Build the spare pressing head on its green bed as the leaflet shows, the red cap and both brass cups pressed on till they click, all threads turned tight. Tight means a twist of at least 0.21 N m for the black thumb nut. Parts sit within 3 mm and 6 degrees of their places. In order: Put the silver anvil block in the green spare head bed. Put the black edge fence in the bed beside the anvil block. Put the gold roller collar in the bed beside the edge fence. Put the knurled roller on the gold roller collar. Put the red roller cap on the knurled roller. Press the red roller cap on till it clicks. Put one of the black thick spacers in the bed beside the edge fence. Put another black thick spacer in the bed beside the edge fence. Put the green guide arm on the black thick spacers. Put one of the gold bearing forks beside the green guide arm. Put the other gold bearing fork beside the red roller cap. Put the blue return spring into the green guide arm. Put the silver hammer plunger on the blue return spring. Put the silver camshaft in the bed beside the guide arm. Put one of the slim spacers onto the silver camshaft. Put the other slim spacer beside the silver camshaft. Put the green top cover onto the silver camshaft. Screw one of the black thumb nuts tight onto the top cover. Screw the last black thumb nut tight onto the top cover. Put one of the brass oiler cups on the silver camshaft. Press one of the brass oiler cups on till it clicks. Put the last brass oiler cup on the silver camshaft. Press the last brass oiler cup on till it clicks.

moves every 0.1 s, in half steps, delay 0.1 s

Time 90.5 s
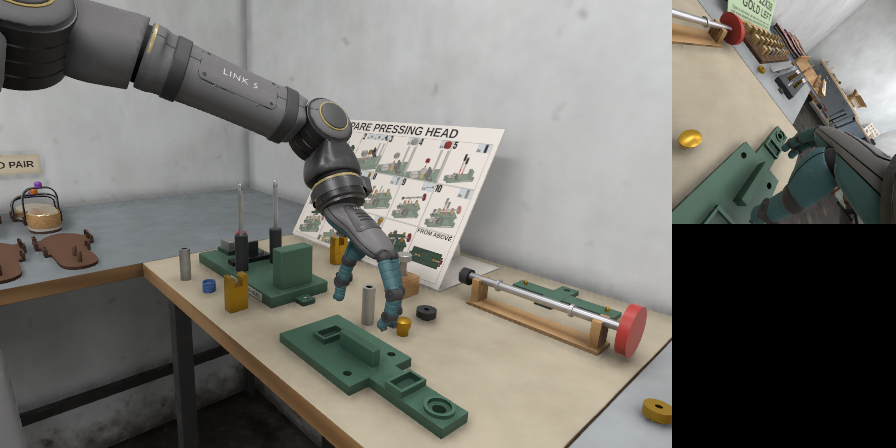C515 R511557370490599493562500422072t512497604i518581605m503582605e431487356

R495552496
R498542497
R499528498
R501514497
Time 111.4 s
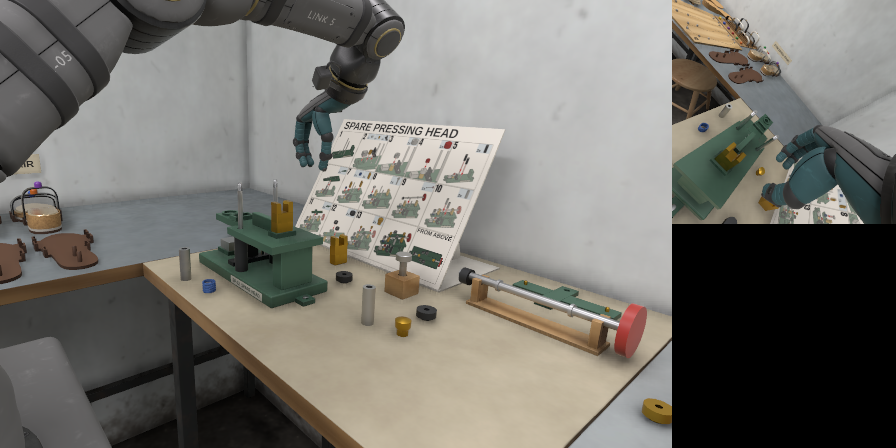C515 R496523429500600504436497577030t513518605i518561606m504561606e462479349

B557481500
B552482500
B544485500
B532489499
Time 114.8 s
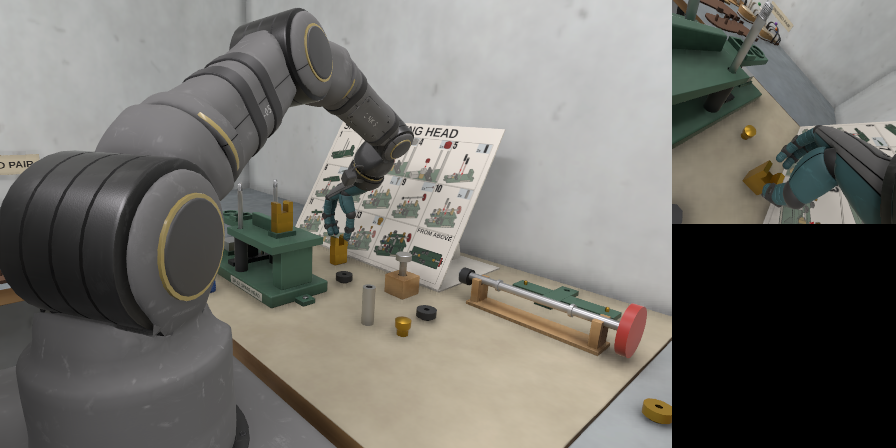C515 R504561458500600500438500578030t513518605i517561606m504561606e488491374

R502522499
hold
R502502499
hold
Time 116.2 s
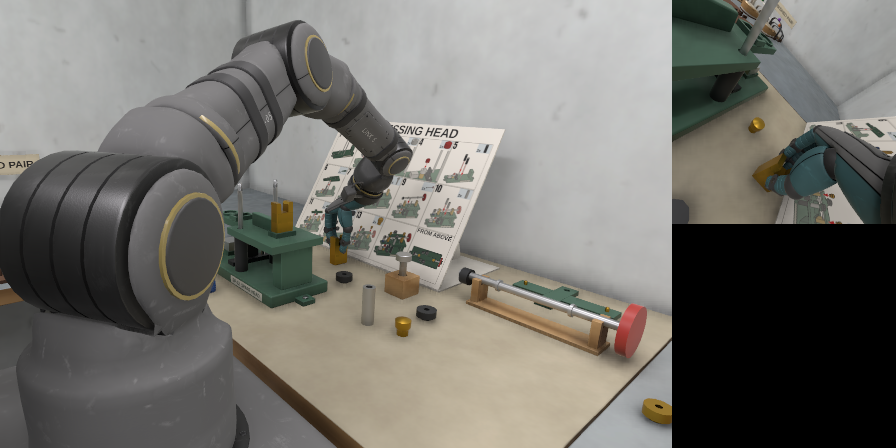C515 R504567458500600500437500578013t514527605i518552606m503552605e487494375

Rt500513496i500493497m500494497
Rt500514495i500492497m500494497
Rt500516494i500492498m500494498
hold
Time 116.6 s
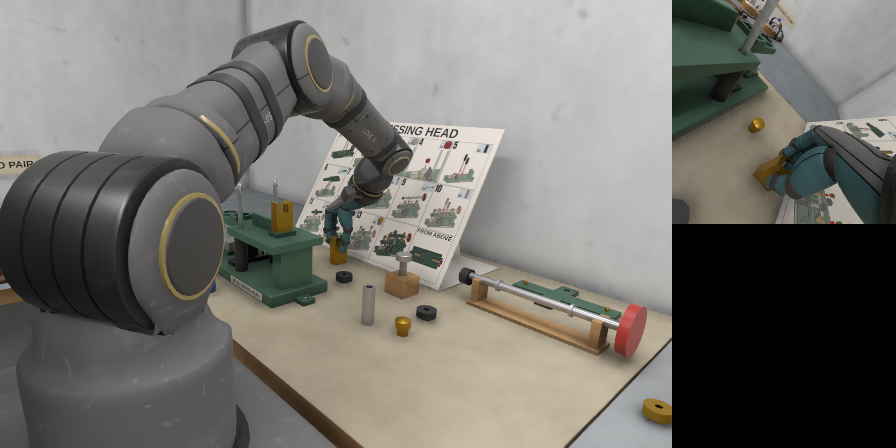C515 R504567458500600500437500578011t514528605i518552605m503551605e487494375

hold
R499480498
R492460502
R469438511500498500500
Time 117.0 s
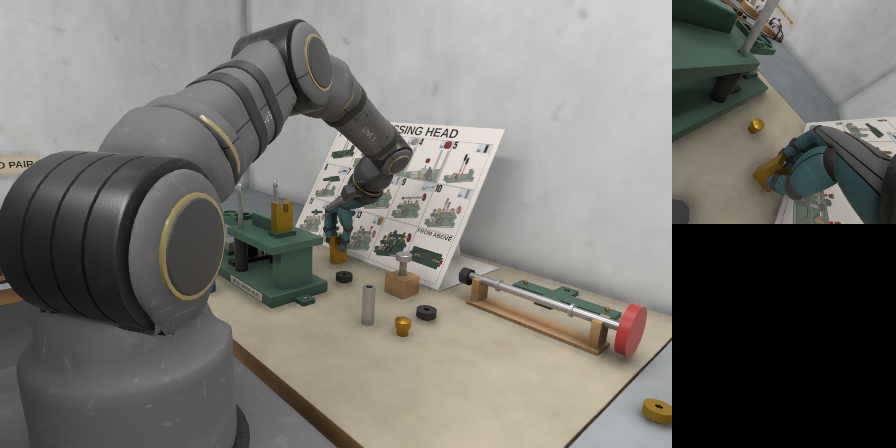C515 R504565458500600500437500578011t513528605i518552606m503552605e487493375

R442428520
R414426528
R399428530
R391430516500498500500
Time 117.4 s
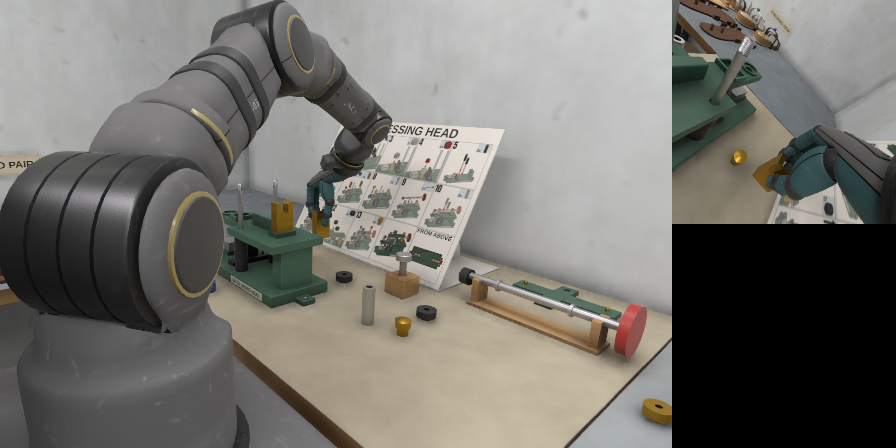C515 R493553462500600500437500577011t513528605i518552606m503552605e483489374

R390430495
R398428465
R405432442501498502500e446424437
R414448426
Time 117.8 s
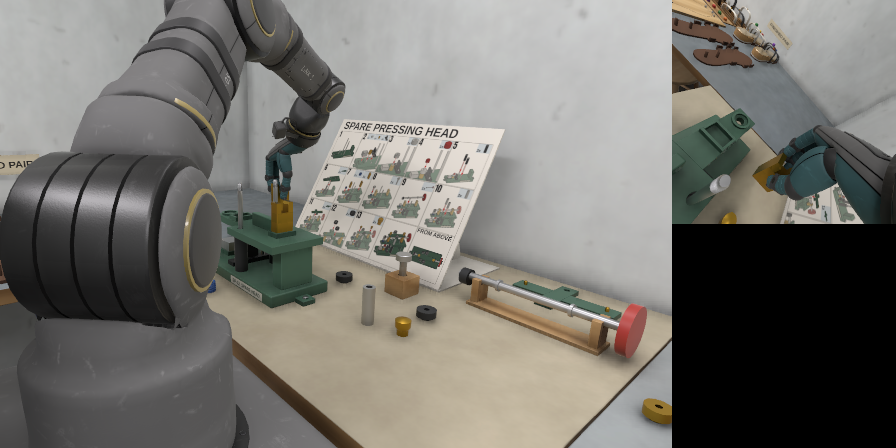C515 R473541461500600500436500577011t513528605i518552606m503552605e473481370

R423470422
R447500443
R473524467
R494526490
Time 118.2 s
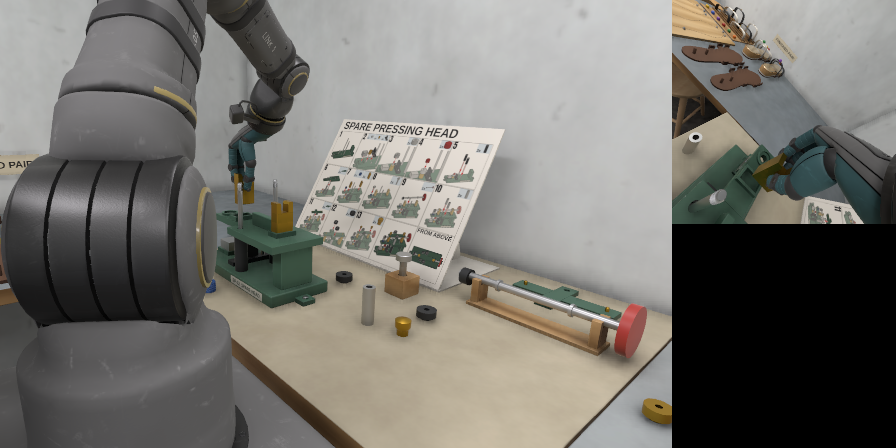C515 R460537449500600501436499577011t513528605i518552606m503552605e466469357

R501514497498498501500
hold
hold
hold
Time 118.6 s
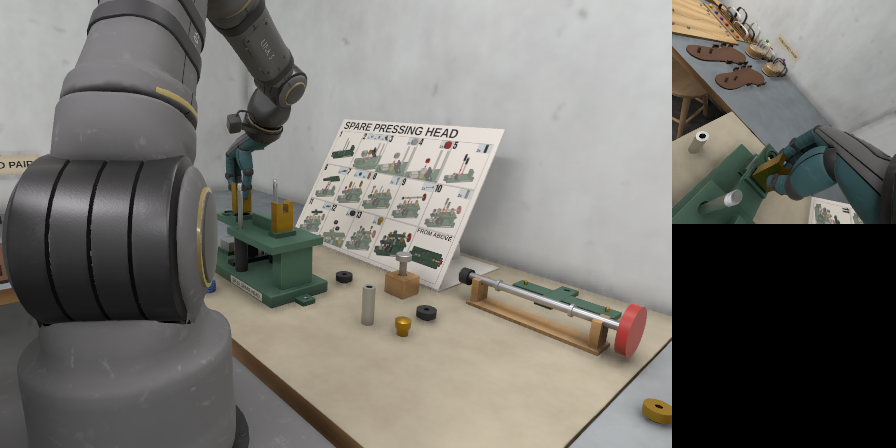C515 R460540448500600500435500576011t513528605i518552606m503552605e466469357

R502498499
R502502499502498499500
R502504499
R502506499
R503506501
R502504499
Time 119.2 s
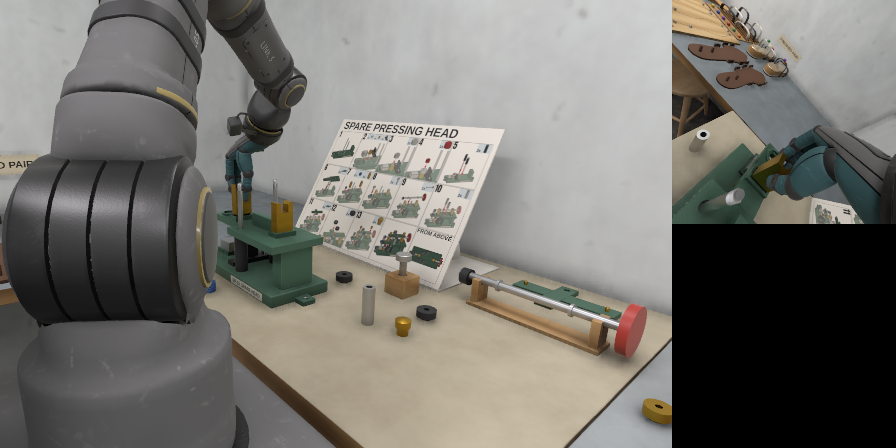C515 R460541448500600500434500575011t513528605i518552606m503552605e466469357

R502504499
R502502499
R502504499
R502506499
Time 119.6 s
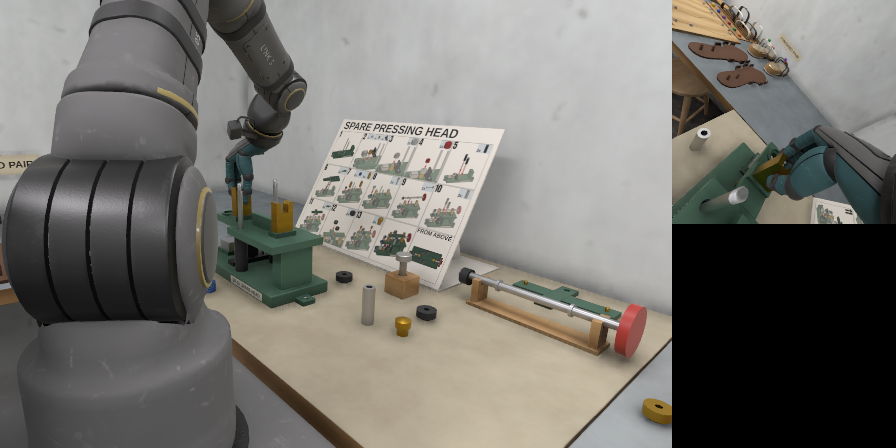C515 R460542448500600500434500575011t513528605i518552606m503552605e467469358

R502506499
hold
hold
Rt498501500i499499500m500499500
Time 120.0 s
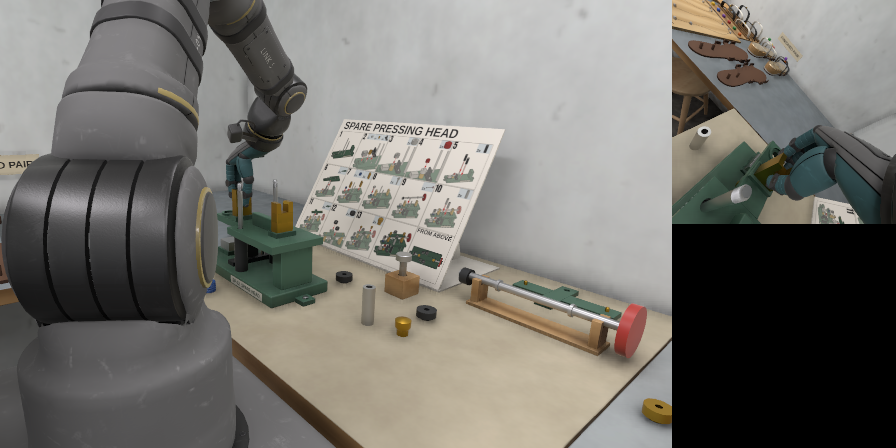C515 R460543449500600500434500575011t513528605i518552606m503552605e467470358

R502498499t499500500i500499500
Rt501500500i500501500m500501500
R502494499t501500500m500501500
R502474499t500499500i500502500m500502500
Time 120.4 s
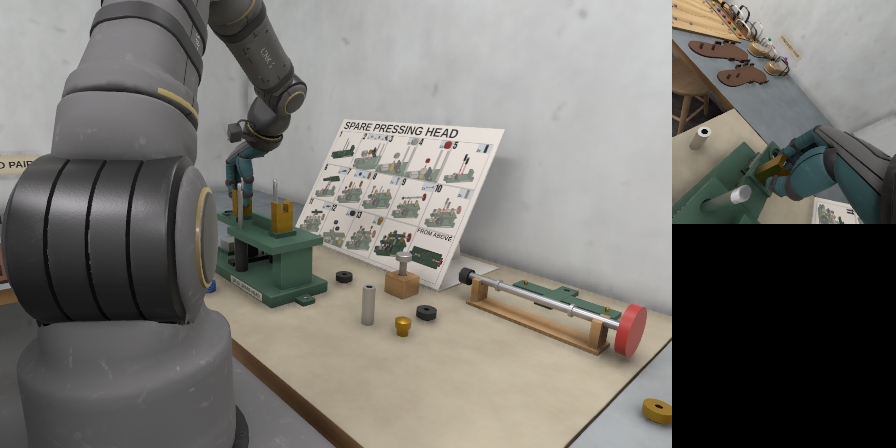C515 R460543449500600500434500575014t513526605i518553606m503553606e467470358

R500448496t500498500i500503500m500503500
R495420480t500494499i500505499m500506499
R490410455t500490499i500509499m500510499
R479432417m500507500
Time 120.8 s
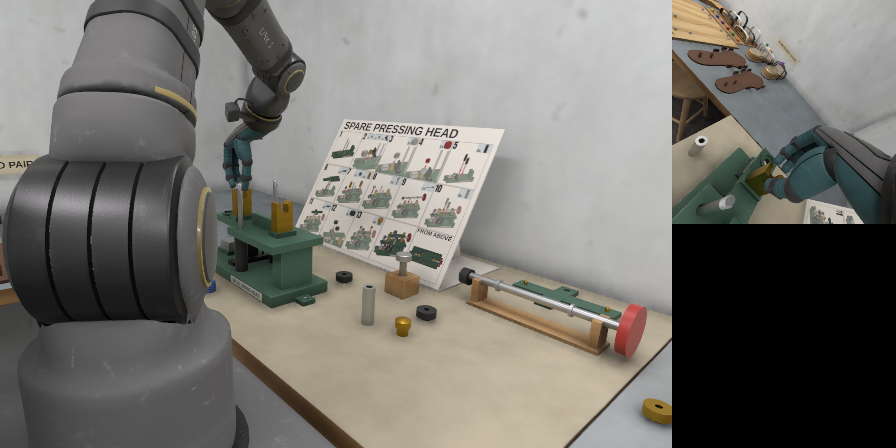C515 R459531445500600501434500575025t513521605i518558605m503559605e466466352

R470472387t499494500
R468532384m501501500
R473580400
R480620431497502499500
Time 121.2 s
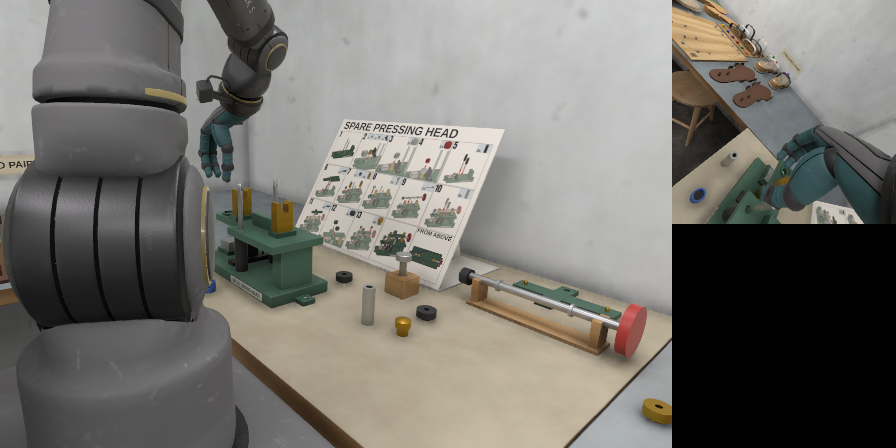C515 R453533426500600501434499576035t513515605i518563605m503563605e468459335

R488634456
R496628477
R500606488e488516554
R503566493
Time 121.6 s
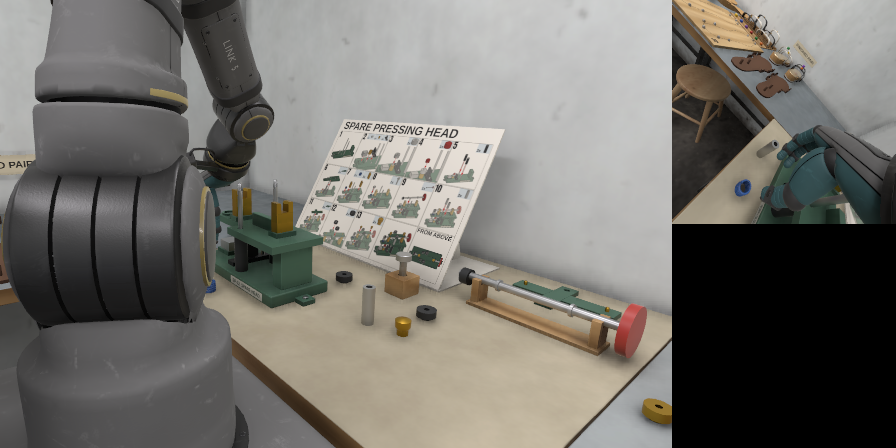C515 R452554421500600500435500576036t513515605i518564605m504563605e467460338

R502530496
hold
hold
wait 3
R501498502
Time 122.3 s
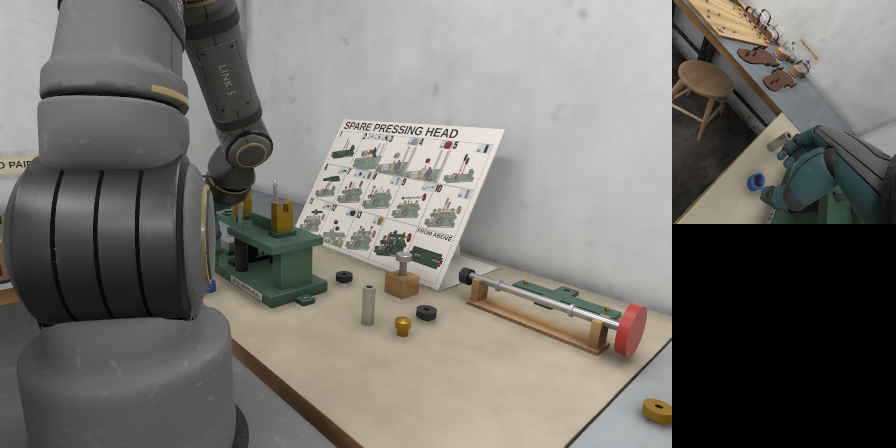C515 R452560420500600500435500576036t513515605i518564605m504563605e466461343

hold
hold
hold
R502522499
R502542499
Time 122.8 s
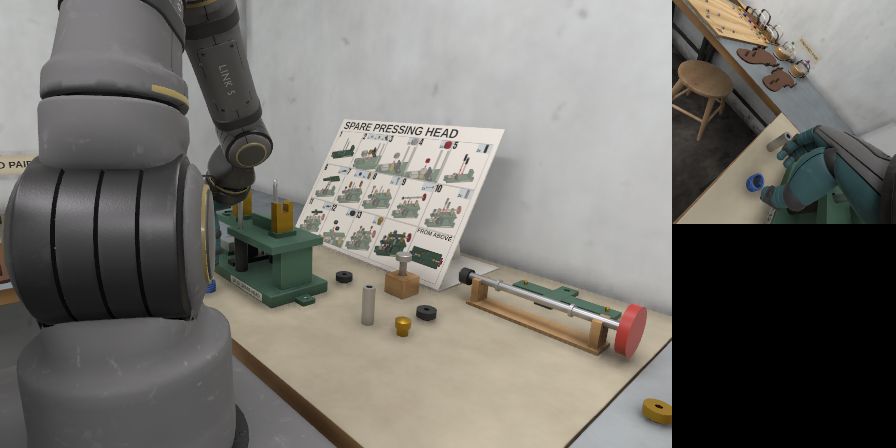C515 R452560421500600500435500576036t513515605i518564605m504563605e466461344

R503556501
R503550501
R500538500
R502522499
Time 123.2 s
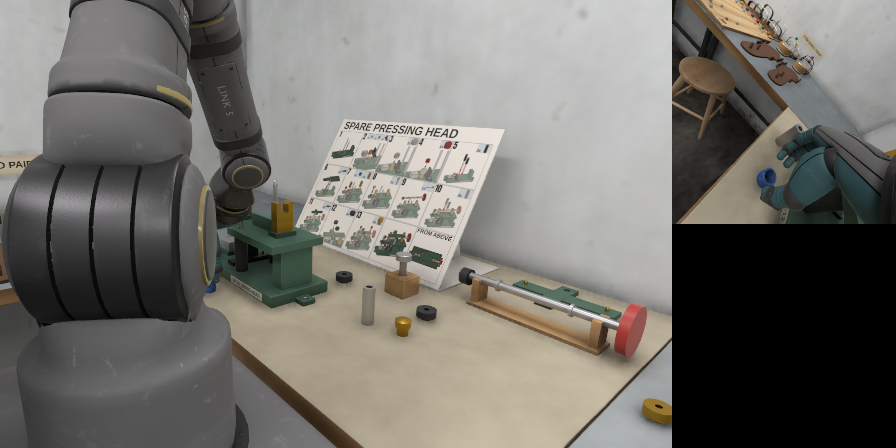C515 R452569421500600500435500576036t513515605i518564605m504563605e466465350

R502510499
hold
hold
hold
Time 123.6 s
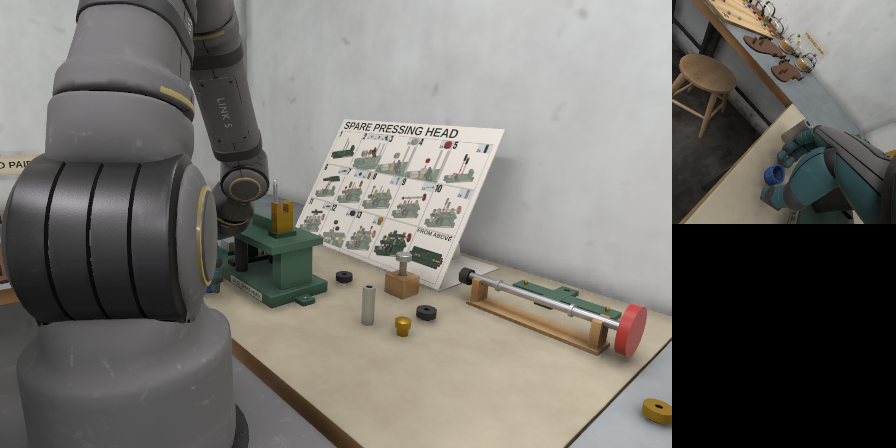C515 R452571421501600500435500576036t513515605i518564605m504563605e466465351

Rt501510500i499490500m500488500
hold
hold
hold
Rt500503500m500498500
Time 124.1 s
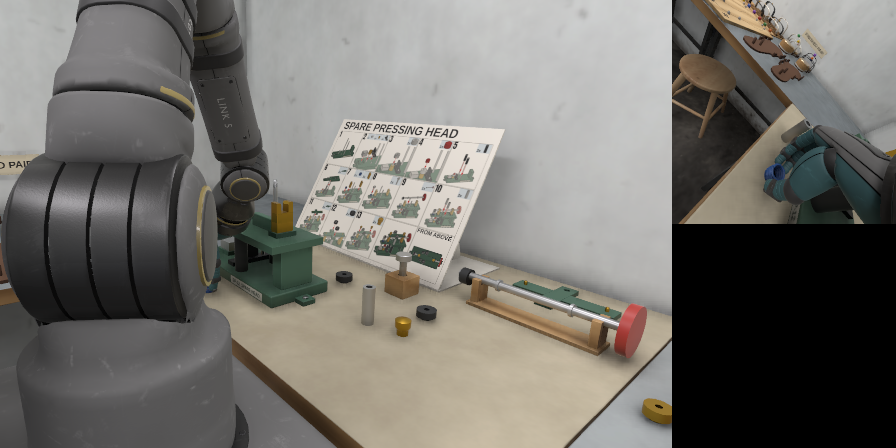C515 R452571421500600500435500576017t514523605i517554605m504552605e466465351

Rt500504500i501498501m499497500
Rt500506499i501497501m499496499
Rt500506498m500495498
Rt500507498i500496500
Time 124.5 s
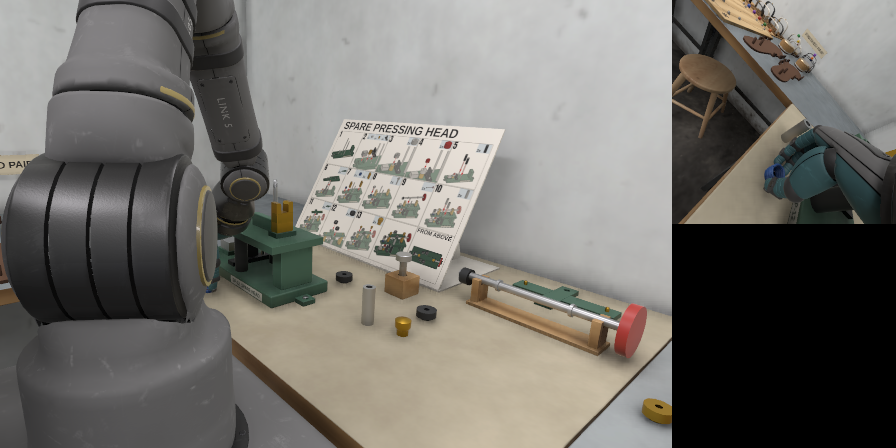C515 R452571421500600500435500576016t514524605i518554606m503552606e466465351

Rt500507497i499496498
hold
hold
hold
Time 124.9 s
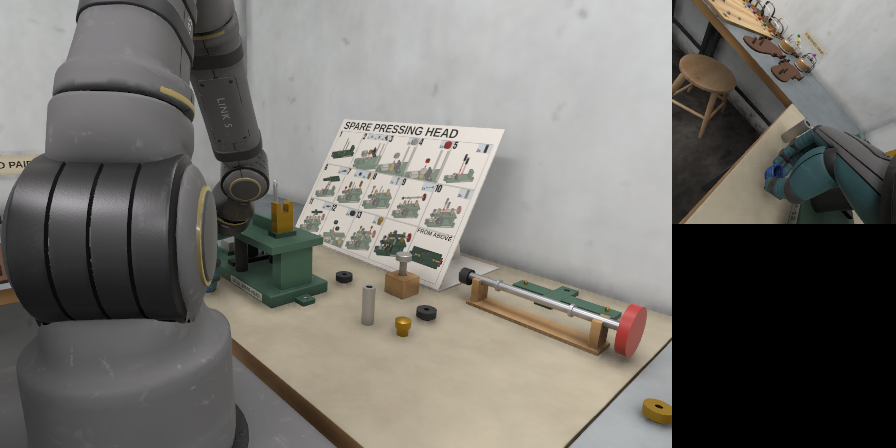C515 R452571421500600500435500576015t514525604i518553606m503551605e466465351

hold
hold
R502482499498504501500
R502460499498508501500
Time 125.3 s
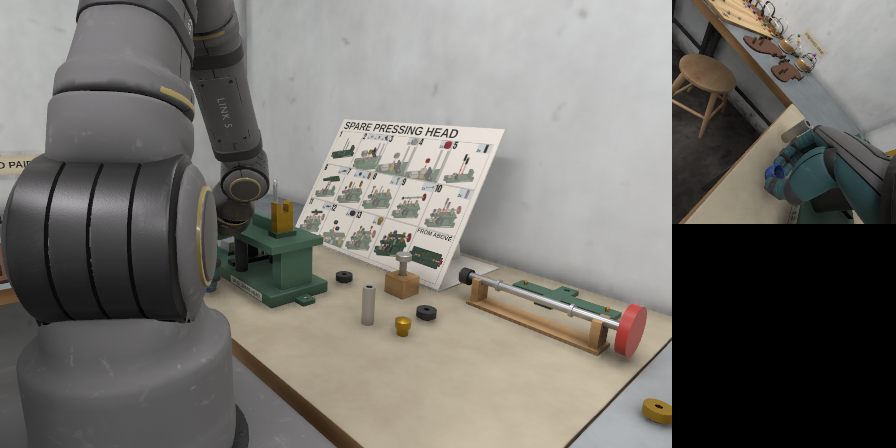C515 R452571421500600500435500576015t514525604i518553605m503551605e466465351

R501430502496518500500
R500408504493530500500
R503386512489542502500
R504372519488550503500
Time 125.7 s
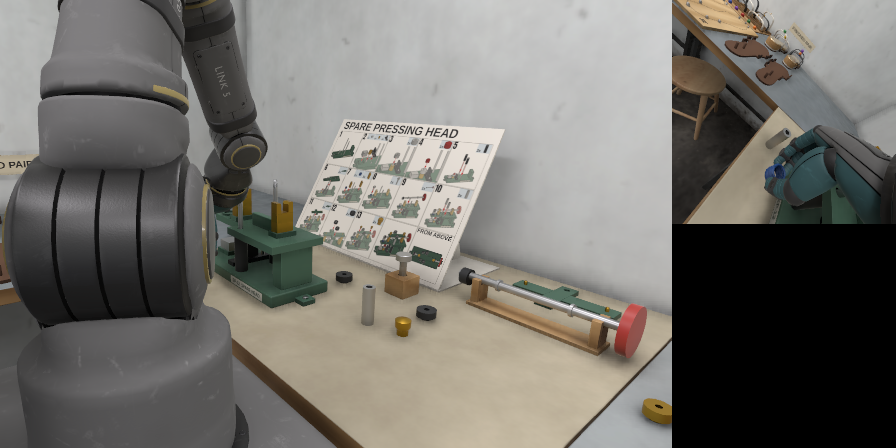C515 R451559421500600497446503584015t514525604i518553605m503551605e465462344

R506368534486554504500
R506372550486556504500
R509394578486556504500
R509424602487556505500
